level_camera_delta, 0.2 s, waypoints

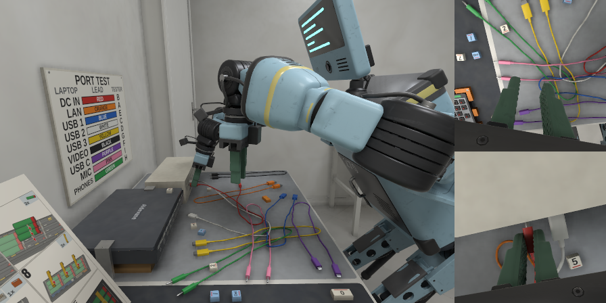R -130 342 887, -32 95 0, 2 1 100, 10. L 19 193 538, -4 100 1, 37 1 93, 25. Base. Camera 398, -1 25 97, 100 3 0

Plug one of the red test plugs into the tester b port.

R493500500500500501490 L499500500 B500500500
